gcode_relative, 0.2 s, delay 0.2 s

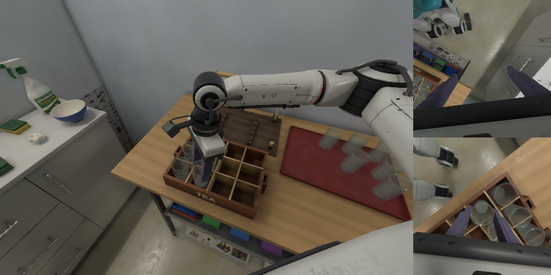R 416 -88 99, -1 10 -100, 100 9 0, 54. L 337 330 322, 0 0 -100, 0 100 0, 128. Base. Head -17 46. Camera 147 -24 521, 67 -21 -72, -30 -96 0

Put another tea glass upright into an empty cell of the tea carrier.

T1 G91 G1 X0.2 Y-0.1 Z-1.8 A0.0 B0.0 C0.0 S66.4
